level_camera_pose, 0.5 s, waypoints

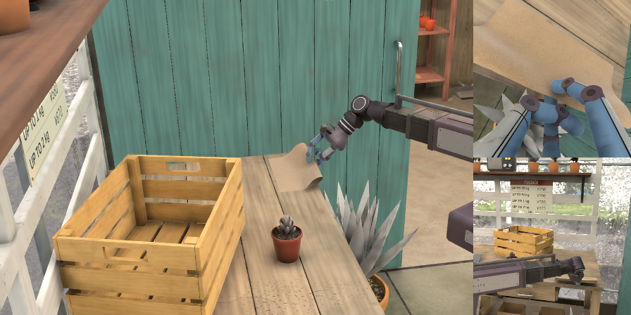R 205 808 1717, -70 71 -7, -10 0 99, 14, tips 0 28 101, 9 1 145, -7 2 145. Camera 844, -2 41 91, 100 6 0
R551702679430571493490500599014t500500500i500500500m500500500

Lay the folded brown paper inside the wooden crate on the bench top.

R551689679429570493490500599000t500500499i492499497m506499497
